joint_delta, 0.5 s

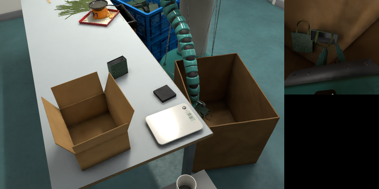R joints -52 23 8 -6 13 -14 124, 560 193 153, 4 9 -100, 99 -11 3, 28. Torso joints 240. Camera 1846 380 1667, -63 -30 -71, -38 92 -6

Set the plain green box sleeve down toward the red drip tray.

R493498504502505498498500 T524
